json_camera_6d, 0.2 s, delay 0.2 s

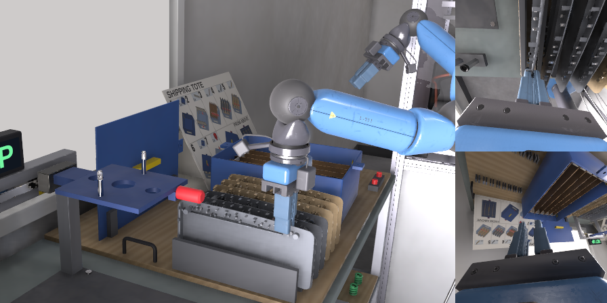R 364 -195 1481, -68 73 11, 18 30 -94, 16. L 101 130 940, -3 96 29, 56 -23 80, 3. Base. Camera 549, 3 -95 -30
{"right": {"position": [0.364, -0.195, 1.481], "rotation": [0.713, 0.616, 0.335, 0.178, 0.302, -0.936], "gripper": 0.016}, "left": {"position": [0.101, 0.130, 0.940], "rotation": [-0.827, -0.187, 0.530, 0.561, -0.229, 0.796], "gripper": 0.003}, "base": [0.000, 0.000, 0.000]}

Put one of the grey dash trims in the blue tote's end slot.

{"right": {"position": [0.364, -0.195, 1.481], "rotation": [0.713, 0.616, 0.335, 0.178, 0.303, -0.936], "gripper": 0.016}, "left": {"position": [0.101, 0.098, 0.929], "rotation": [-0.831, -0.197, 0.521, 0.555, -0.219, 0.802], "gripper": 0.000}, "base": [0.000, 0.000, 0.000]}
